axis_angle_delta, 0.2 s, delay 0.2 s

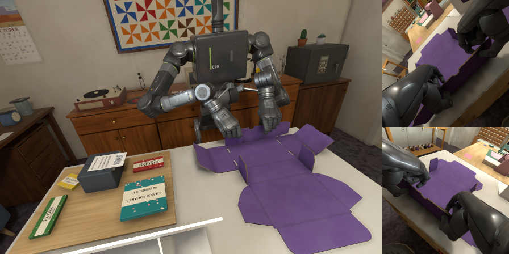R 435 -71 45, -11 30 -95, 97 24 -4, 1, tips 19 35 105, 19 57 107, 7 45 62, -10 43 56, -22 42 50. L 437 53 44, 0 0 -100, -97 24 0, 11, tips 17 -28 106, 17 -66 108, 6 -43 76, -10 -41 63, -22 -40 57. Base. Camera 1023 -313 458, -87 9 -49, 16 98 -10

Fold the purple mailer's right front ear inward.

right position: -0.1 -0.1 -0.5; rotation: -0.27 0.33 -0.90 1.2; gripper: 0.0; thumb: 0.1 1.6 -0.9; index: 0.3 -1.6 -0.9; middle: 0.0 0.0 0.0; ring: 0.0 0.0 0.0; little: 0.1 -0.1 0.1
left position: -2.3 4.0 4.0; rotation: -0.81 0.43 -0.39 6.5; gripper: 2.9; thumb: -0.2 1.4 0.4; index: -0.2 -1.4 0.3; middle: 0.0 0.0 0.0; ring: 0.0 0.0 0.2; little: 0.0 0.0 0.2
base: 0.0 0.0 0.0
